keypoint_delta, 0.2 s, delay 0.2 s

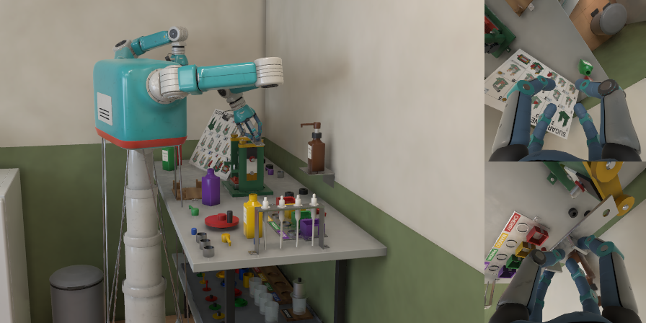R 50 395 2336, 47 88 8, 86 -48 16, 6, tips 0 -9 123, 31 0 125, 0 10 123, -29 0 125. L -280 232 2774, -1 100 0, -95 -1 -33, 41, tips 0 27 123, 27 0 123, 0 -27 123, -27 0 123. Base. Camera 646, 0 21 98, 100 0 0

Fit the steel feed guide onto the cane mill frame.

R436455588502498503494502502t500500499i487500496m500500500r513500496 L500500500495500498504500501t500500499i500500500m500500500r500500500 B500500500
